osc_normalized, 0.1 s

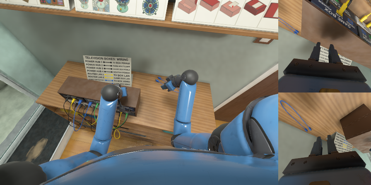R 488 -248 227, 44 24 -87, -55 83 -5, 21. L 479 31 233, 50 -16 -85, 7 99 -14, 30. Base. Camera 97 -11 833, 52 -9 -85, -17 -99 0

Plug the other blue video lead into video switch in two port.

[0.088, -0.013, -0.048, -0.007, 0.000, 0.021, 0.34, 0.000, 0.000, 0.000, 0.000, 0.000, 0.000, 0.36, 0.000, 0.000, 0.000]
